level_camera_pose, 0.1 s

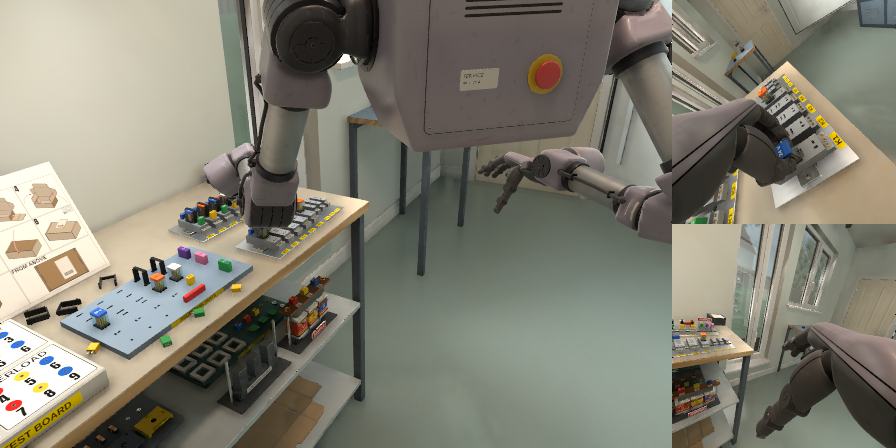R 345 444 1074, -48 81 35, -4 -42 91, 96, tips 15 -12 123, 26 105 124, 5 106 125, -16 106 122, -40 102 103. L -215 596 1204, 0 100 3, -48 2 -88, 15, tips 15 -31 124, 22 -62 125, 5 -62 125, -12 -43 56, -28 -40 51. Base. Camera 655, -1 44 90, 100 3 0
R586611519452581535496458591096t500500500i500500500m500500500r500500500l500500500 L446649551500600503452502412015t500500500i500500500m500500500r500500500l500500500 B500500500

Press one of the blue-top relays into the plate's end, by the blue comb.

R587611518452581535496458591096 L446649551500600502452501412002t501496499i500502499m500503499l500501501
